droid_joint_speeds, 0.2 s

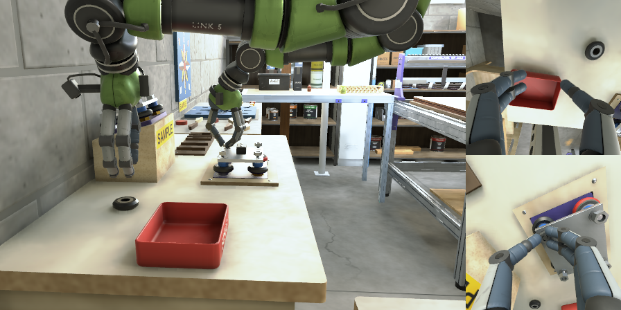R joints -17 11 76 -15 -49 -158, 584 -93 70, -1 -1 -100, -100 0 1, 6, tips 0 -12 144, 12 11 146, -12 11 145. L joints 25 18 76 40 -96 90, 558 368 131, 0 0 -100, 37 -93 0, 54, tips 0 36 145, 12 -35 146, -12 -35 146. Torso joints 829. Base. Camera 176 871 291, 36 -90 -24, -93 -37 0

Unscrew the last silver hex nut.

[0.00, 0.00, -0.01, 0.02, 0.01, -0.05, 1.00, 0.000, 0.000, 0.000, 0.000, 0.000, 0.000, 0.000, 0.000, 0.000, 0.00, 0.01, -0.01, 0.00, 0.00, 0.00, 0.57, 0.000, 0.000, 0.000, 0.000, 0.000, 0.000, 0.000, 0.000, 0.000, 0.000, 0.000, 0.000, 0.00]
